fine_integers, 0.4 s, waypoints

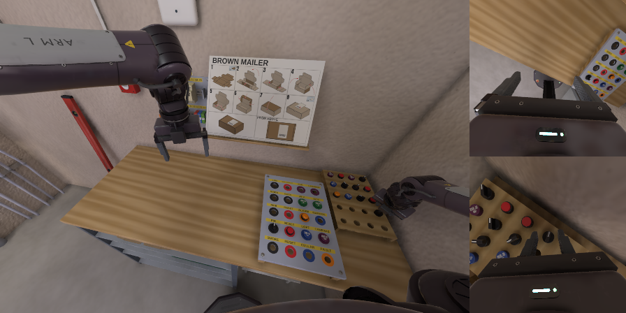R 352 -722 94, 16 -48 -87, -95 -31 0, 40. L 513 65 400, 0 0 -100, 0 -100 0, 110. Base. Camera 137 -18 731, 71 -13 -69, -18 -98 0
35207,-72164,9432,22441,-16240,6025,4048,51326,6534,40043,-31390,3,40,11000,0,0,0

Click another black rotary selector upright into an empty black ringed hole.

35276,-72036,6297,22442,-16239,6025,4048,51319,6541,40044,-31393,3,25,11000,2,3,4
